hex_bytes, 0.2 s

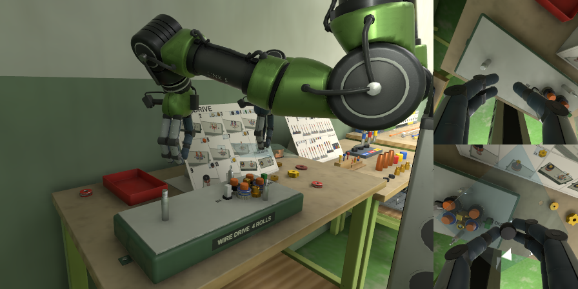R 141 186 786, 1 100 1, 42 -1 91, 16, tips 0 -16 144, 12 18 146, -12 17 146. L -77 167 573, 0 100 0, 37 0 93, 22, tips 0 20 146, 12 -19 146, -12 -20 147. Base. Camera 360, 1 24 97, 100 -3 0

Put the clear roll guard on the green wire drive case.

82F68384C801807639FCA800800800800800800800800800800800800800800800D3D800800800800800800800800800800800800
